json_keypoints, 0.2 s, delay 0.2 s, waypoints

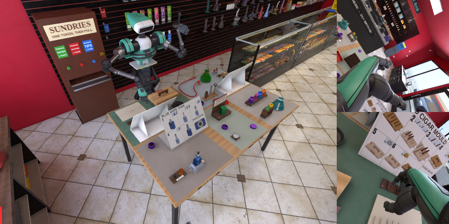R 502 -309 112, -1 0 -100, 99 -13 -1, 32, tips 15 15 124, 15 81 125, 6 44 74, -10 40 66, -21 39 59. L 449 179 687, 56 -82 14, -83 -53 18, 96, tips 15 12 123, 21 -106 124, 4 -106 125, -13 -107 122, -28 -104 102. Base. Camera 1751 -943 1136, -62 45 -65, 60 80 -2
{"right": {"points": [503.0, -308.0, 232.1, 476.2, -305.0, 112.3, 527.6, -312.0, 111.9], "thumb": [15.4, 15.2, 124.2], "index": [15.3, 80.6, 125.4], "middle": [6.2, 43.6, 74.4], "ring": [-10.1, 40.4, 66.1], "little": [-21.5, 38.9, 59.2]}, "left": {"points": [381.9, 277.3, 670.9, 400.8, 148.1, 697.8, 496.8, 209.9, 677.1], "thumb": [15.1, 12.0, 123.1], "index": [21.1, -105.6, 124.2], "middle": [4.0, -106.2, 125.3], "ring": [-12.6, -106.9, 121.5], "little": [-28.1, -104.4, 102.2]}, "base": [0.0, 0.0, 0.000]}

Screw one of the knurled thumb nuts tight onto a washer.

{"right": {"points": [552.3, -407.9, 232.1, 529.7, -404.3, 112.2, 573.5, -413.0, 112.0], "thumb": [15.4, 19.5, 124.3], "index": [15.3, 72.7, 125.5], "middle": [6.2, 43.8, 73.4], "ring": [-10.2, 39.7, 65.9], "little": [-21.2, 38.9, 59.2]}, "left": {"points": [382.4, 277.4, 671.0, 401.4, 148.2, 697.8, 497.3, 210.1, 677.2]}, "base": [-0.1, 0.3, 0.000]}
